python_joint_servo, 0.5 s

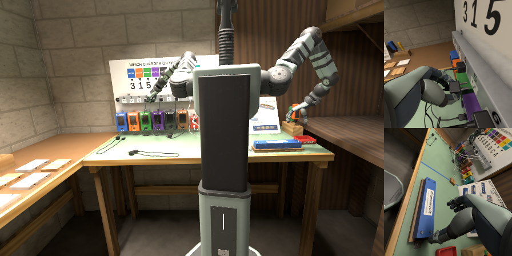R joints 143 29 -52 116 -54 -31 -99, 332 -378 176, 0 0 -100, 43 90 0, 76, tips 13 -5 104, 18 83 105, 3 84 105, -10 84 102. L joints 121 0 -56 82 -12 -19 116, 549 584 286, 56 18 -81, 44 -89 11, 18, tips 12 -22 105, 22 -55 106, 5 -51 105, -8 -34 54. Torso joints 830. Base. Camera -835 -47 447, 94 22 -25, 22 -97 -5
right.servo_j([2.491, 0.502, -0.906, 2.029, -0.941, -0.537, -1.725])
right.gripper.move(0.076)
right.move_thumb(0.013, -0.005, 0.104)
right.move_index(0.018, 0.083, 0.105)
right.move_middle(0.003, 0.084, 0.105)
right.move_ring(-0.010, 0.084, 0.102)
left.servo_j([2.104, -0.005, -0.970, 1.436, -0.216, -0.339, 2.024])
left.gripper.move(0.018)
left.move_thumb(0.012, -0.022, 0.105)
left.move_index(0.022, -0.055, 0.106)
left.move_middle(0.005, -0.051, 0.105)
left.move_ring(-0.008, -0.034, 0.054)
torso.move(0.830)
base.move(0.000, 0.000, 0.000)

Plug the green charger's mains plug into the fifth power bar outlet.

right.servo_j([2.491, 0.503, -0.906, 2.028, -0.941, -0.537, -1.724])
left.servo_j([2.169, 0.130, -0.923, 1.301, -0.317, -0.508, 2.012])
left.gripper.move(0.003)
left.move_thumb(0.013, -0.026, 0.104)
left.move_index(0.020, -0.050, 0.105)
